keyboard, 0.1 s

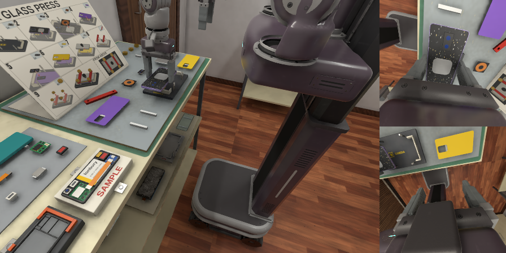R 73 196 808, 0 100 0, 30 0 95, 94. L -84 319 596, 0 100 -1, -96 1 29, 72. Base. Camera 1253, 4 68 73, 100 -6 0

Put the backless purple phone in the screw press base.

L> d6 f1 w20 x10
